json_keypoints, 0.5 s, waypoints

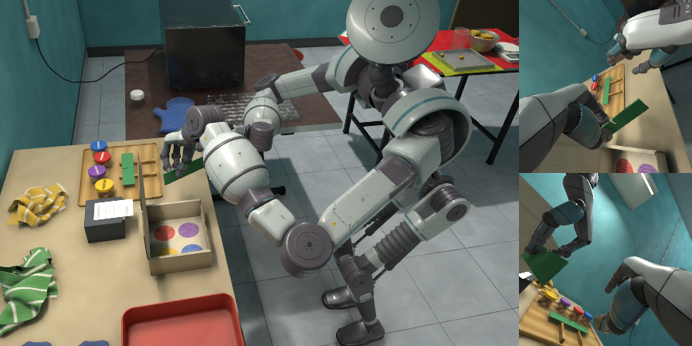R 708 -190 169, 78 -30 -55, 55 -10 83, 33, tips 22 21 153, 22 95 155, 9 55 93. L 762 -21 172, 19 15 -97, -52 86 3, 0, tips 22 -47 153, 30 -65 155, 6 -68 154. Base. Camera 803 1108 1047, -21 -76 -62, -97 22 5
{"right": {"points": [614.9, -153.4, 235.5, 693.8, -186.9, 147.3, 723.1, -192.1, 191.6], "thumb": [21.6, 21.0, 153.5], "index": [21.8, 94.9, 154.6], "middle": [8.6, 54.6, 92.8]}, "left": {"points": [739.6, -38.4, 288.5, 757.0, -12.1, 172.3, 767.3, -29.2, 171.7], "thumb": [21.6, -47.1, 153.0], "index": [29.5, -65.4, 155.0], "middle": [5.8, -67.5, 154.4]}, "base": [0.0, 0.0, 0.000]}

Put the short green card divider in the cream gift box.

{"right": {"points": [787.4, -228.6, 242.3, 808.9, -239.9, 121.7, 858.2, -244.0, 142.9], "thumb": [21.1, 20.7, 153.4], "index": [21.3, 95.4, 154.5], "middle": [7.8, 54.6, 93.0]}, "left": {"points": [777.8, 112.4, 240.3, 804.9, 123.0, 123.4, 805.2, 102.7, 123.4], "thumb": [22.6, -56.6, 149.9], "index": [29.2, -58.5, 152.6], "middle": [5.9, -65.0, 153.3]}, "base": [0.1, 0.0, 0.000]}
